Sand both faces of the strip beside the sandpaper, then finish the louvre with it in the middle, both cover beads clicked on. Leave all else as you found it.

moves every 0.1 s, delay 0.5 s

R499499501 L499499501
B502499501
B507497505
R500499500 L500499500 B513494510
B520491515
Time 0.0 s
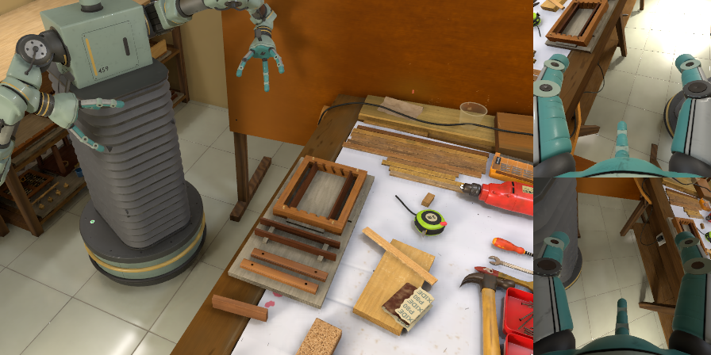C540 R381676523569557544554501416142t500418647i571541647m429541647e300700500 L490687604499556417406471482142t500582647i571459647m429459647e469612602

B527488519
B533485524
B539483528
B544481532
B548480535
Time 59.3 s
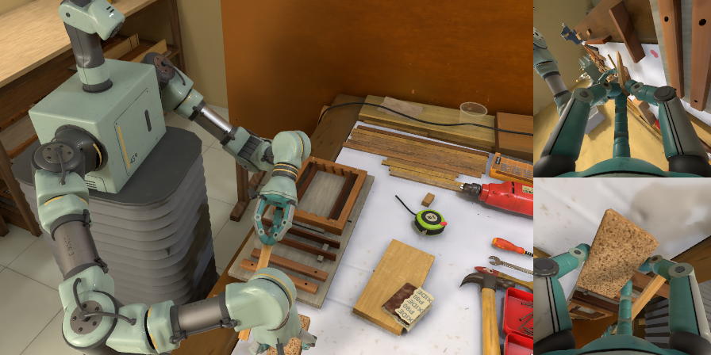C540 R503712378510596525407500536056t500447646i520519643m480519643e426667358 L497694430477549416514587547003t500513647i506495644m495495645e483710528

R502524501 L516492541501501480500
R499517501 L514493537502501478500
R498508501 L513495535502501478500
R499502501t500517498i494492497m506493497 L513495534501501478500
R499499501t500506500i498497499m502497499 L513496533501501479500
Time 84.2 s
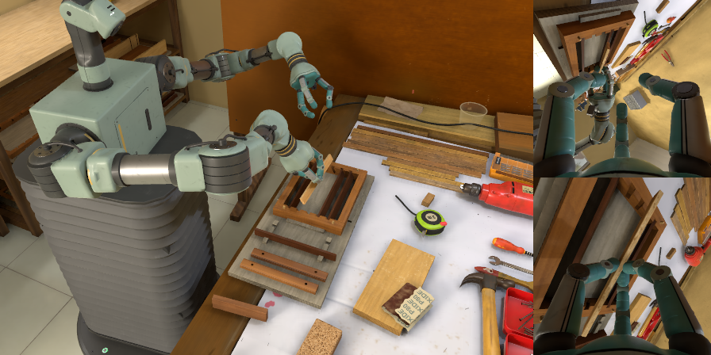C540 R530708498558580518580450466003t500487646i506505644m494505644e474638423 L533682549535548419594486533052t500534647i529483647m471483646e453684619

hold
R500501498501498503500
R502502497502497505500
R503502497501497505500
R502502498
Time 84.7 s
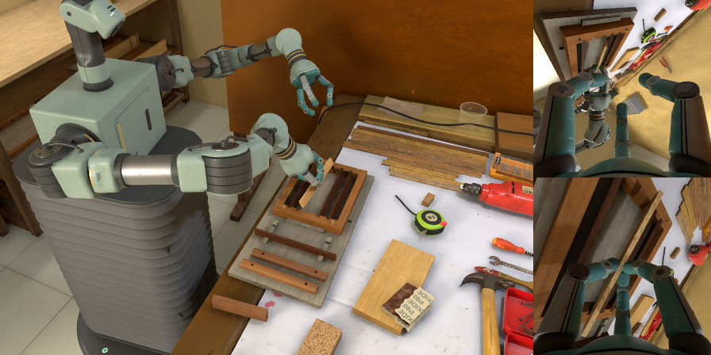C540 R530710498558580517579450465003t500487646i506505644m494505644e475640425 L533681550536550422593488535052t500534647i529483647m471483646e453682620

R501502499500500501500
R499502499
R499501499500500500500
R499501499499499500500
R499501499
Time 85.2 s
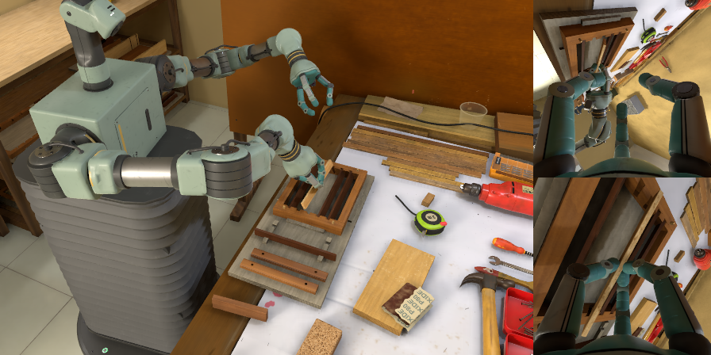C540 R531712497553583520583455466003t500487646i506505644m494505644e475641423 L533681550536550422593488535052t500534647i529483647m471483646e453682620

R500502499
R501502500
R502502501
R502501502500501500500
R501501501
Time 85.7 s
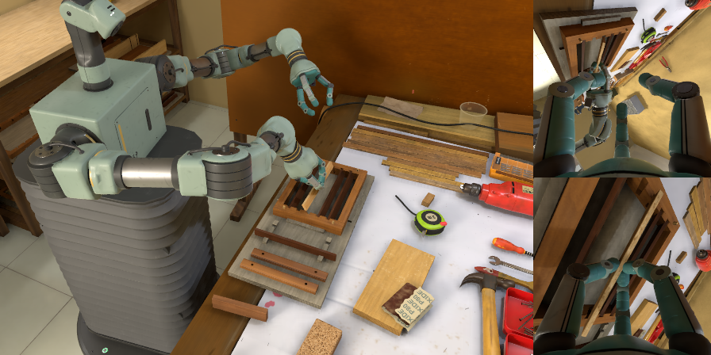C540 R531713497552583519583455467003t500487646i506505644m494505644e475642423 L533681550536550422593488535052t500534647i529483647m471483646e453682620

R500501500501500499500
R500501499502499499500
R499500499502500499500
R499500500502500499500
R498500500502500499500
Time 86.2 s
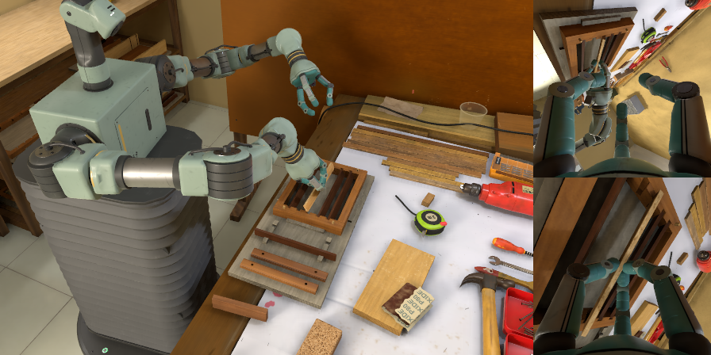C540 R532714498552583519583455467003t500487646i505505644m494505644e475643425 L533681550536550422593488535052t500534647i529483647m471483646e453682620

R499501499502499499500
R500501498502499499500
R500502497502498499500
R501502497
R501503497
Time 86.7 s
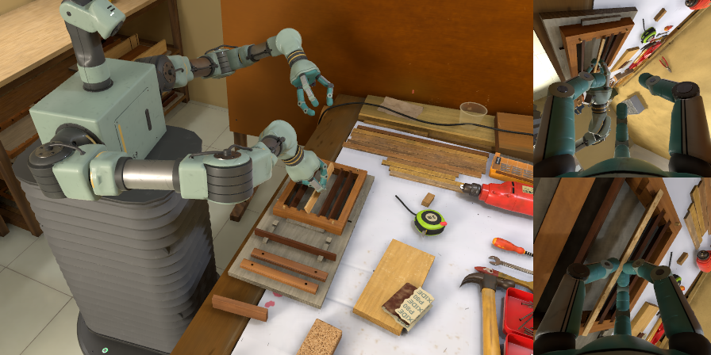C540 R533715498553582521583455466003t500487646i505505644m494505644e475645423 L533681550536550422593488535052t500534647i529483647m471483646e453682620

R502504497
R502504498
R501503498
hold
R499499499
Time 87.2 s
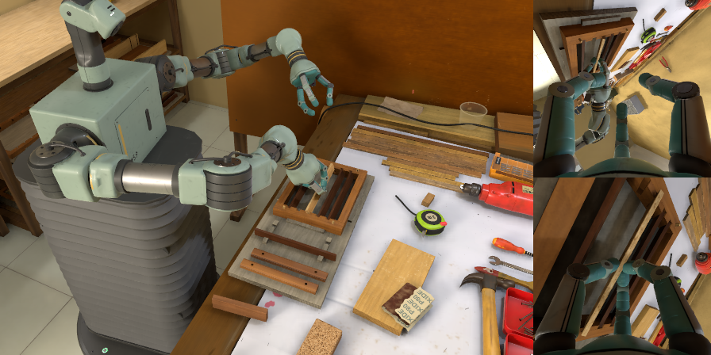C540 R533717497554581524583455467003t500487646i505505644m494505644e475647421 L533681550536550422593488535052t500534647i529483647m471483646e453682620

hold
hold
Rt500506497i494496497m506496497
Rt500499500i499500500m501500500
Rt500499500i501501500m499501500
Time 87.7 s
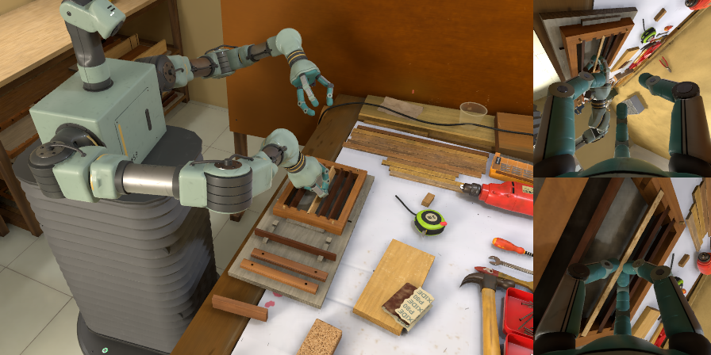C540 R534718497553581524583455467003t500487646i505505644m494505644e475648421 L533681550536550422593488535052t500534647i529483647m471483646e453682620

Rt500498500i502501500m498501500
Rt500498499i502501499m498501499
hold
Rt500499500
Ri503501501m498501501
Ri505501502m496501502
Ri505501502m495501502
Ri504501502
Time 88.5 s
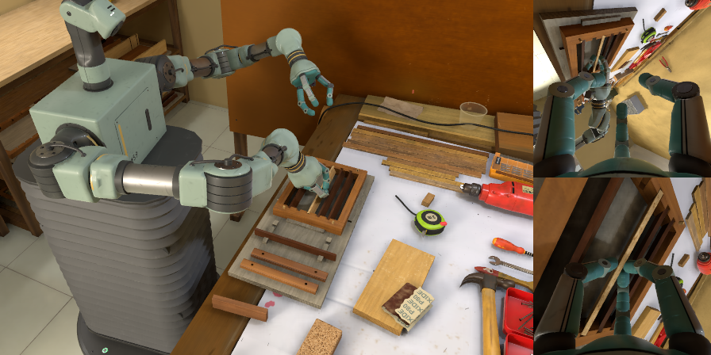C540 R534718497554581524583455467008t500484646i507507644m492507644e475648421 L533681550536550422593488535052t500534647i529483647m471483646e453682620

Ri503501501m497501501
hold
hold
R498488499m498501501
R498476499
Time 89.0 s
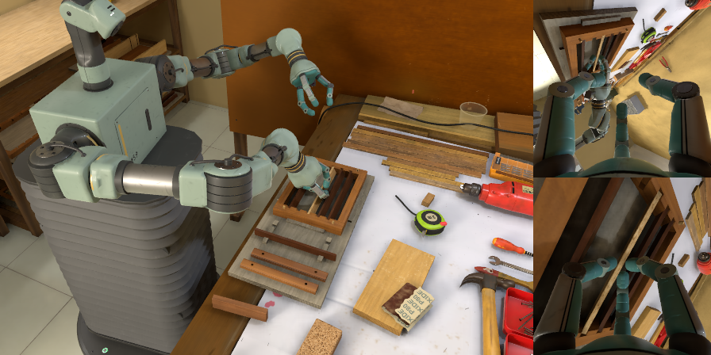C540 R534718497554581524583455467014t500483646i512508645m488508645e475648421 L533681550536550422593488535052t500534647i529483647m471483646e453682620

R497461496501503500500
R494456493502506501500t500495500i504502500m496502500
R490466487504512501500
R487482482506518502500
R485494479507521503500
R485497478507522503500e497502487
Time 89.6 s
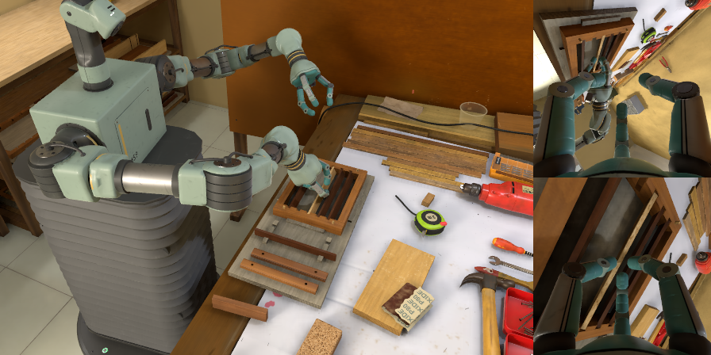C540 R534713496554581524583455466018t500483646i515509646m485509647e474643420 L533681550536550422593488535052t500534647i529483647m471483646e453682620

R485498477506522503500
R485499478506522503500
R485498478506522503500
R484498478506522503500
R485498478506522502500
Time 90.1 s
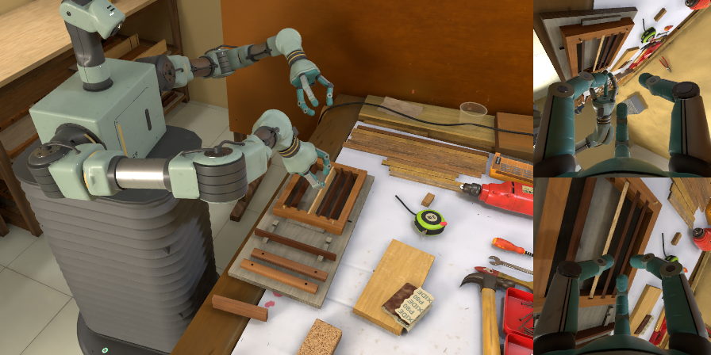C540 R530703491556581519575460448027t500478646i518511646m481511647e473637416 L533681550536550422593488535052t500534647i529483647m471483646e453682620

R485498478506522502500
R485498478506522503500
R485498478506522503500
R485498477506522503500
R484498478506521503500
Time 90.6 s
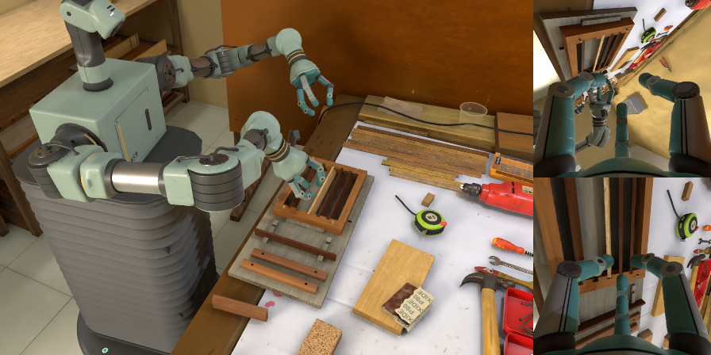C540 R524703480556582507554470421027t500478646i519511646m481511647e471637411 L533681550536550422593488535052t500534647i529483647m471483646e453682620

R485498477507522503500
R485498478507522503500
R485499478506522503500
R485498478506521503500
R485498477506521503500
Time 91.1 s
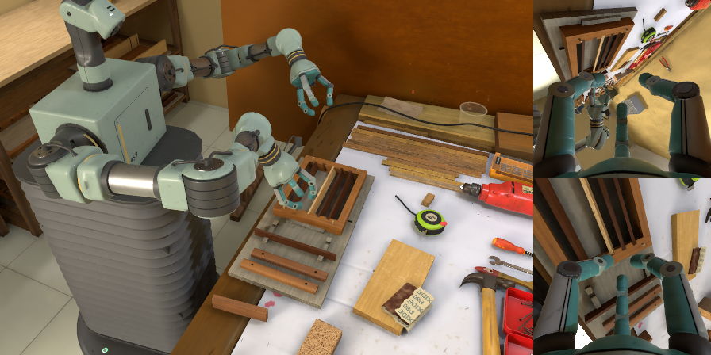C540 R516702469553585495521481404027t500478646i519511646m481511647e469636405 L533681550536550422593488535052t500534647i529483647m471483646e453682620

R485499477506522503500
R487503477506522503500
R491507478506520502500
R497514483504514502500e497518489
R503518488
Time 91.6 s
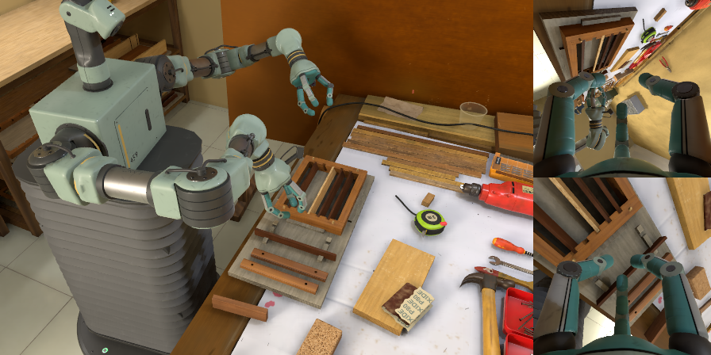C540 R510702460547587488491491401027t500478646i519511646m481511647e467636400 L533681550536550422593488535052t500534647i529483647m471483646e453682620

R504514494
hold
R499500499500500499500
hold
hold
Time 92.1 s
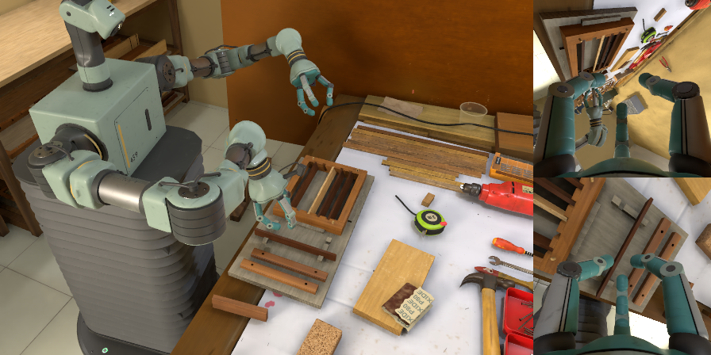C540 R506706450538591483460499408027t500478646i519511646m481511647e464642393 L533681550536550422593488535052t500534647i529483647m471483646e453682620

R502507498
R505514498
R507519497
R508519497500500499500
R507517496
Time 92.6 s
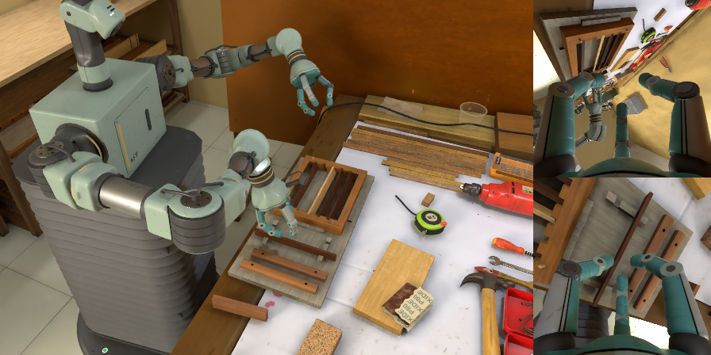C540 R507709449538591482459499409027t500478646i519511646m481511647e464643393 L533681550536550422593488535052t500534647i529483647m471483646e453682620

R505514496
R503508497
hold
hold
Rt500504500i497498500m504498500
